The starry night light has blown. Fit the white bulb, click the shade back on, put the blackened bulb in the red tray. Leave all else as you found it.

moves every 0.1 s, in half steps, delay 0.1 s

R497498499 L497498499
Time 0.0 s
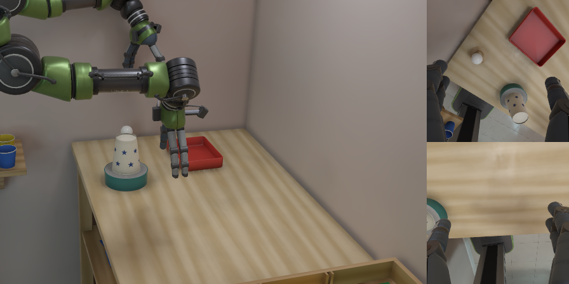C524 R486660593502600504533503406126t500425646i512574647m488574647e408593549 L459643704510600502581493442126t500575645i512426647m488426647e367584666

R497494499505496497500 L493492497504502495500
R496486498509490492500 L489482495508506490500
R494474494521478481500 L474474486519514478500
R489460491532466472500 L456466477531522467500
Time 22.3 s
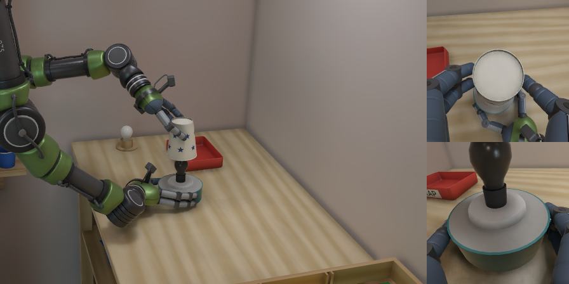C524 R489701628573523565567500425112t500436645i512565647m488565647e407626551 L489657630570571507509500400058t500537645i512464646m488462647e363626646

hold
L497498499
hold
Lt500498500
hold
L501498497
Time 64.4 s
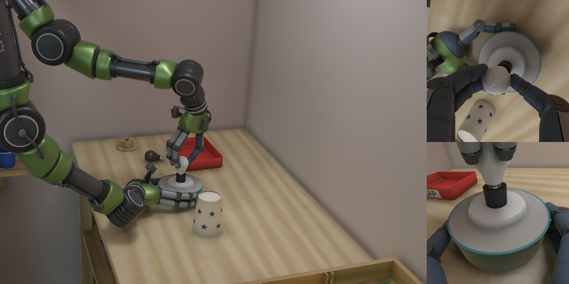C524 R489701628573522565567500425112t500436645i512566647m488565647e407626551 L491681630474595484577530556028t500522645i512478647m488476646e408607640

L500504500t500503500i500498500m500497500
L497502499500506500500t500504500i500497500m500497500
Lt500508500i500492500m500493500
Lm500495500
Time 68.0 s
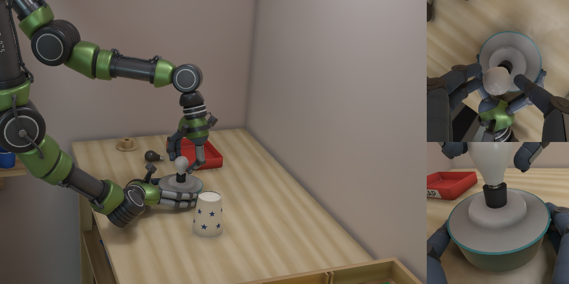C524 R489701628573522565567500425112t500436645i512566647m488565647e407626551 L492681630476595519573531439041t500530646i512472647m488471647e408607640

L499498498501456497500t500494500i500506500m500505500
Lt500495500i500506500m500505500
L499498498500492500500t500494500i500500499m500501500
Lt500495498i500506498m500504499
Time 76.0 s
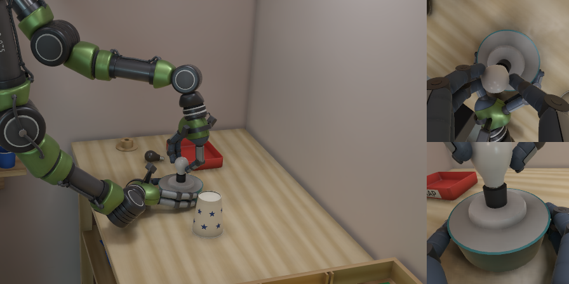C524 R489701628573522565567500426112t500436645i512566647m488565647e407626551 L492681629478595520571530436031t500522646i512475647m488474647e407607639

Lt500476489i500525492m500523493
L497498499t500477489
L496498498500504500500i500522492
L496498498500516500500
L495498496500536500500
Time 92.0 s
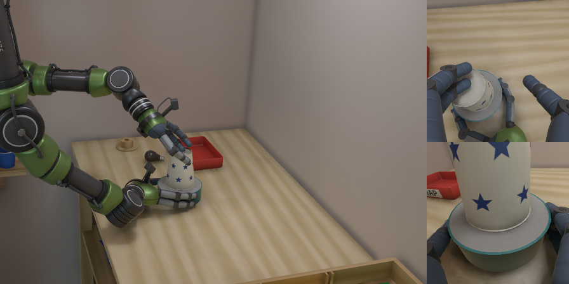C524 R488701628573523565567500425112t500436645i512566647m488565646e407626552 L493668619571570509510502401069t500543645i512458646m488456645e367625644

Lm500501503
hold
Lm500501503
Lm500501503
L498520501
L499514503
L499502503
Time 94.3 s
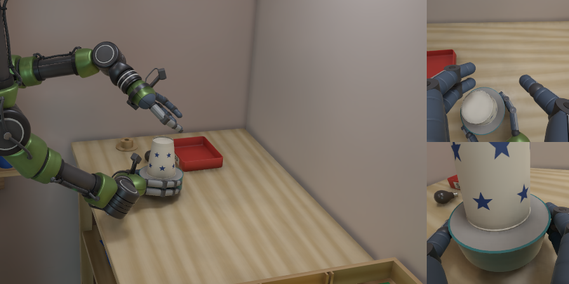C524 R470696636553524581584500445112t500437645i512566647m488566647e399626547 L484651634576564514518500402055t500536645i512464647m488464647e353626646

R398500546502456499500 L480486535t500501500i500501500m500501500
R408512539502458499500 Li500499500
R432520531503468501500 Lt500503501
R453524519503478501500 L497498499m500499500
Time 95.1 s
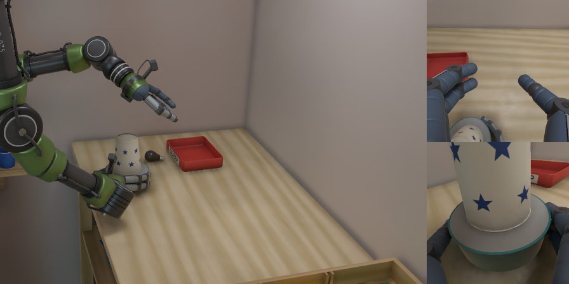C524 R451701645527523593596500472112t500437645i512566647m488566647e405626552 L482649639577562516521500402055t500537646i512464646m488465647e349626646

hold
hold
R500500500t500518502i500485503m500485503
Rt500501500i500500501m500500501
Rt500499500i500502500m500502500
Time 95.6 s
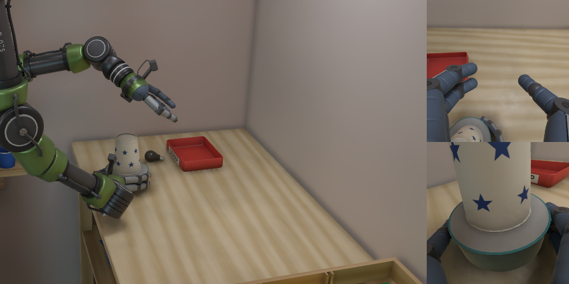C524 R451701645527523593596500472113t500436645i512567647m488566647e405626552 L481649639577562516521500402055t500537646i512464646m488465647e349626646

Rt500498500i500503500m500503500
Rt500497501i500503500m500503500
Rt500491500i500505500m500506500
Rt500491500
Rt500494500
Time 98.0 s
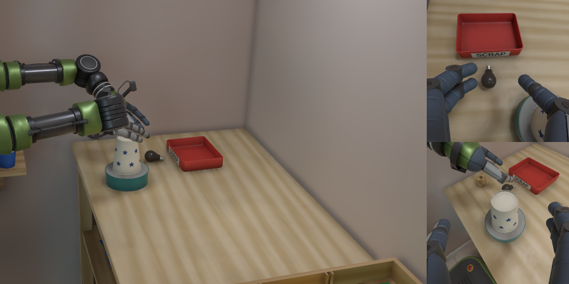C524 R445660631519558579597500476126t500425645i512574647m488574646e380624534 L460680678570570514520500402055t500537646i512464646m488465647e345626643

R498488501498500501500 L494518509
hold
L497500499
hold
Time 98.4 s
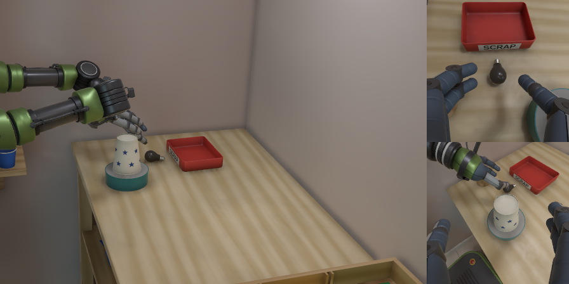C524 R444656632518561577597500476126t500425645i512574647m488574646e381624534 L458685682569571515521500402055t500537646i512464646m488465647e346626644

hold
L505510497500496500500
L513524494500488500500
L523546492500478500500
L529564490500470500500t500496500i500504500m500504500
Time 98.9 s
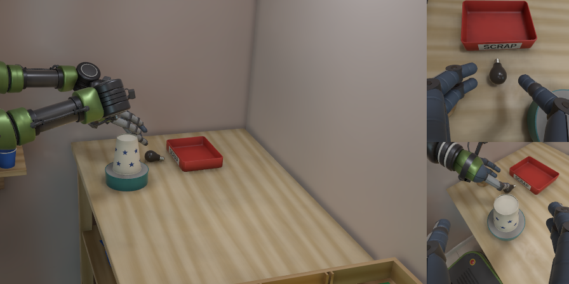C524 R444656632519561577597500476126t500425645i512574647m488574646e381624534 L459687681569571516523500403055t500537646i512464646m488465647e347626644

L530570495500470500500t500495500i500505500m500505500
L525564498500474500500t500495500m500505500
L517544501500484500500t500495500i500505500m500505500
L510526501t500495500i500505500m500505500
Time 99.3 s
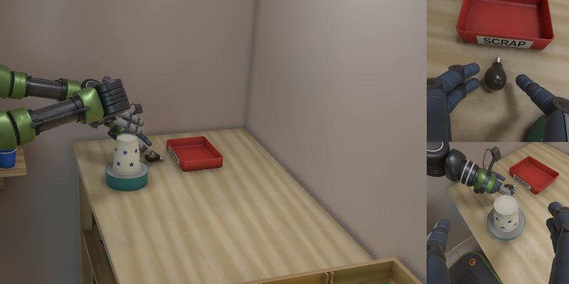C524 R444656632519561577597500476126t500425645i512574647m488574646e381624534 L464698681565571527538500408047t500533646i512468646m488469647e349626646

Lt500495500m500505500
L500504500t500495500i500505500m500505500
Lt500495500i500505500m500505500
Lt500495500m500505500
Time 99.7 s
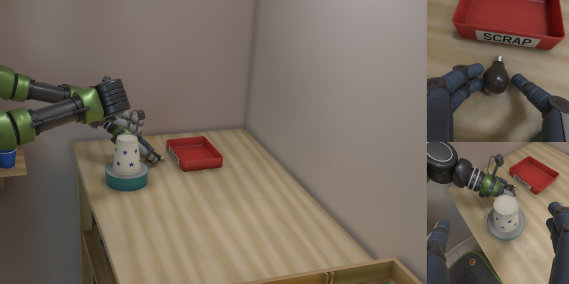C524 R444656632519561577597500476126t500425645i512574647m488574646e381624534 L466701681564571529542500409037t500527646i512473646m488474647e351626647

Lt500497500i500504500m500505500
Lt500500499i500504501m500500499
Li500504500m500500499
Lt500496499i500501500m500503499
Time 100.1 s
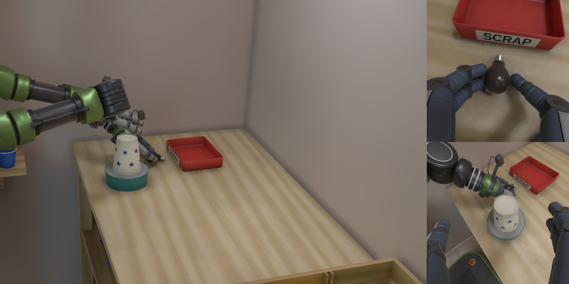C524 R444656632518561577597500476126t500425645i512574647m488574646e381624534 L466701681564571529542500409031t500525646i512477647m488476647e352626647

Lt500490498i500503498m500507499
Lt500488497i500505498m500509498
L499492498i500506498
L500480500i500507498
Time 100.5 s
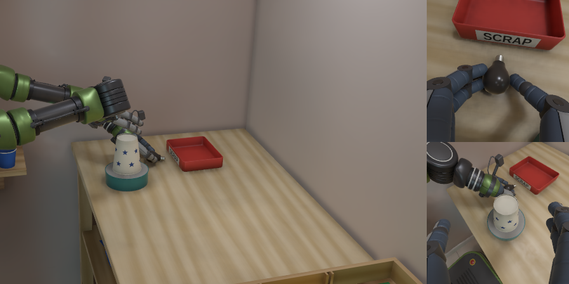C524 R444656632519561577597500476126t500425645i512574647m488574646e381624534 L466701681564571529541500409029t500523645i512478646m488476647e352626647

L512458504500502500500t500492498
L528434510500506500500m500510498
L554420517500510500500
L580418526500512500500
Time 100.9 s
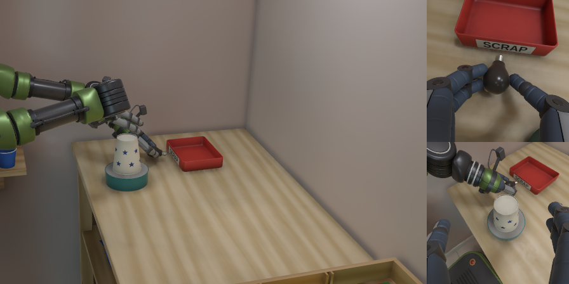C524 R444656632519561577597500476126t500425645i512574647m488574646e381624534 L469694682565571528540500408029t500523645i512478646m488476647e353626648

L599434530500514500500
L606456533500514500500
L594480529500512500500
L569494521500508500500
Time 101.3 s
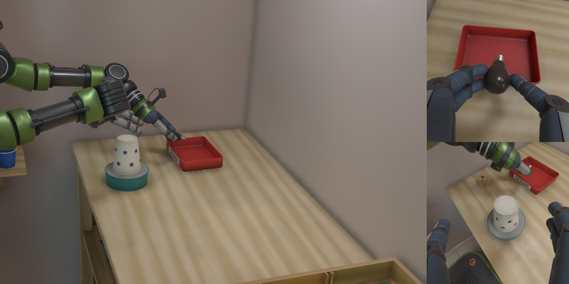C524 R444656632519561577597500476126t500425645i512574647m488574646e381624534 L483684686566571523533500406029t500523645i512478646m488476647e364625653

R496498498 L539502512t500490497
L517502503
Lm500510497
hold
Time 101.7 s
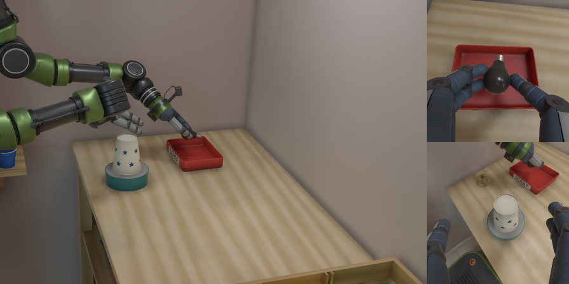C524 R444656632519561577597500476126t500425645i512574647m488574646e381624534 L492684689567571521530500405029t500523645i512478646m488476647e374623658

hold
hold
L504510502
L507522503
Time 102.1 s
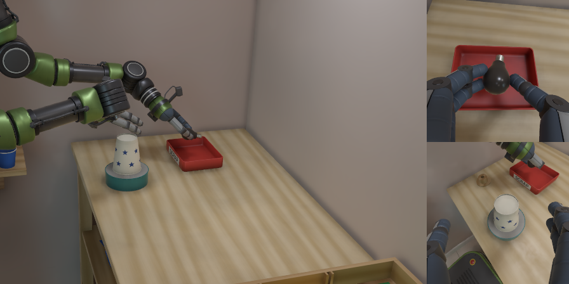C524 R444656632519561577597500476126t500425645i512574647m488574646e381624534 L492684689567571521530500405029t500523645i512478646m488476647e374622658

L512544504
L515560505
L515566505
L509560503
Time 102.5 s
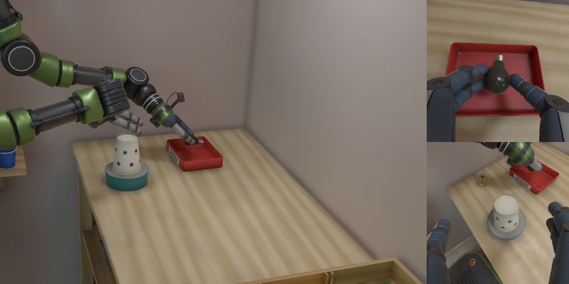C524 R444656631519561577597500476126t500425645i512574647m488574646e381624534 L494691690567571521530500405029t500523645i512478646m488476647e379621660

L504544502i500508498m500511497
L500526500t500492497i500506498m500509497
Lt500497499i500502499m500503499
Lt500501500i500499500m500499500
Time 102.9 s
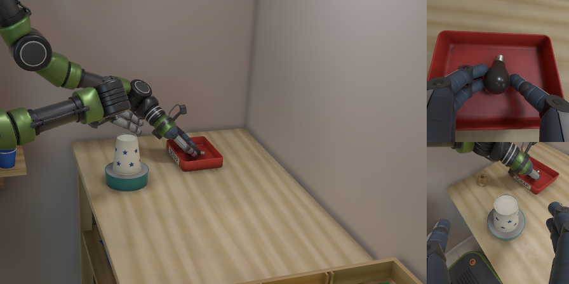C524 R444656632519561577597500476126t500425645i512574647m488574646e381624534 L496700691567571521530500405029t500523645i512479646m488477647e385618663

Lt500502500i500497500m500498500
Lt500503500i500496500m500497500
Lt500504500i500495500m500496500
Lt500507500i500493500m500493500
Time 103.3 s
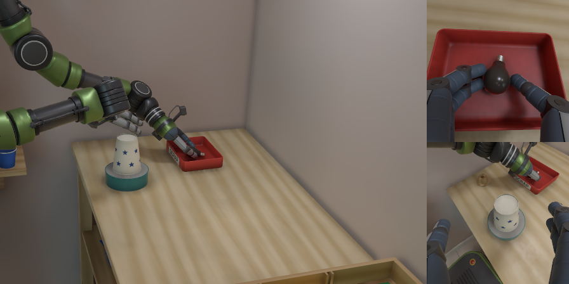C524 R444656632519561577597500476126t500425645i512574647m488574646e381624534 L496700691567571521530500405035t500526645i512475646m488474647e385618663

Lm500495500
hold
hold
Li500499500
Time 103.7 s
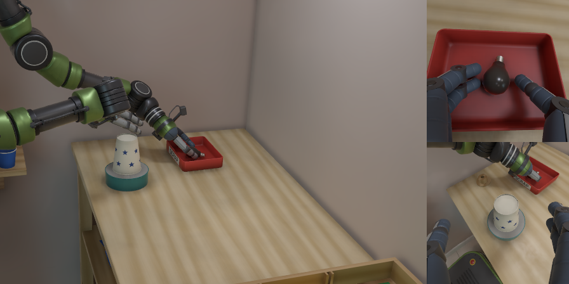C524 R444656632519561577597500476126t500425645i512574647m488574646e381624534 L496700691567571521530500405047t500533645i512469646m488468647e385618663

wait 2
L494488499
L488474496
L478452493502498499500
L466430489502494496500t500504500i500495500m500496500
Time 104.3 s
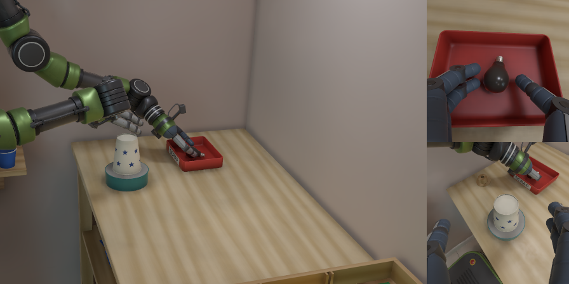C524 R444656632518561577597500476126t500425645i512574647m488574646e381624534 L495698690567571521530500405047t500533645i512469646m488468647e383619662

L456408484504484492500t500513500i500487500m500487500
L447394482505474489500t500521500i500479500m500479500
L446392480507468486500
L449400481506466484500i500489500
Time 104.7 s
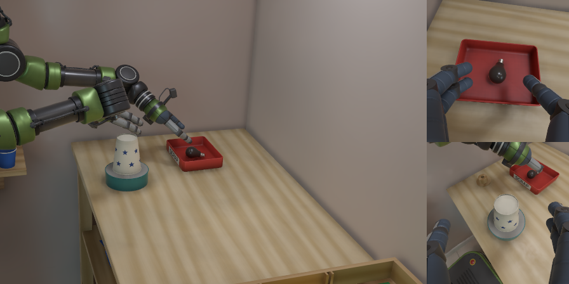C524 R444656632518561577597500476126t500425645i512574647m488574646e381624534 L488683688567568529539501408076t500547646i512454647m488454647e369624655

L461424485505472485500
L475450490503482491500
L488474496
hold
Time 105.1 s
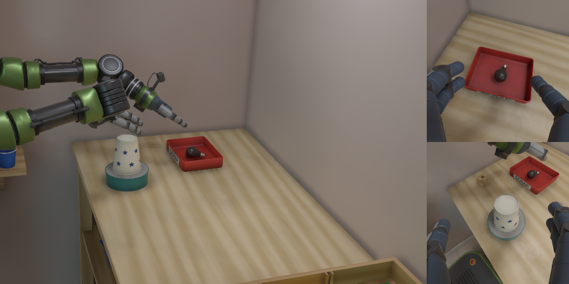C524 R444656631518561577597500476126t500425645i512574647m488574646e381624534 L482670686566562541553500415090t500554645i512447647m488447647e355626648

hold
hold
hold
hold
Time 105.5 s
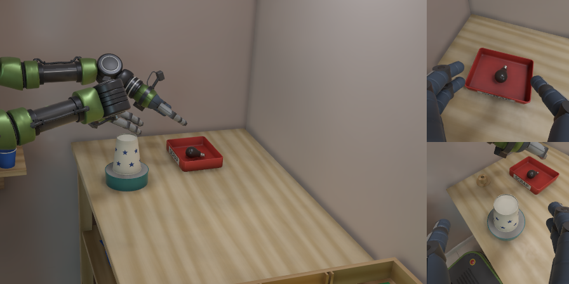C524 R444656632518561577597500476126t500425645i512574647m488574646e381624534 L482670686566562542553500415090t500554645i512447647m488447647e355626648

hold
hold
hold
hold
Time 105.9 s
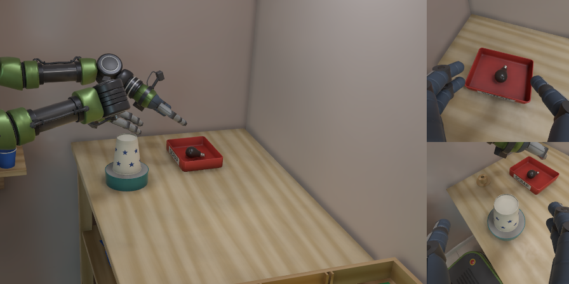C524 R444656632519561577597500476126t500425645i512574647m488574646e381624534 L482670686567562542553500415090t500554645i512447647m488447647e355626648

hold
hold
hold
hold
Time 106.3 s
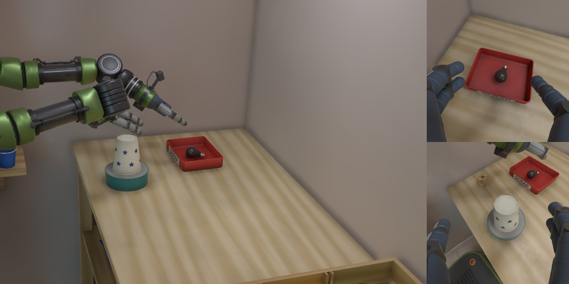C524 R444656632519561577597500476126t500425645i512574647m488574646e381624534 L482670686567562542553500415090t500554645i512447647m488447647e355626648

done
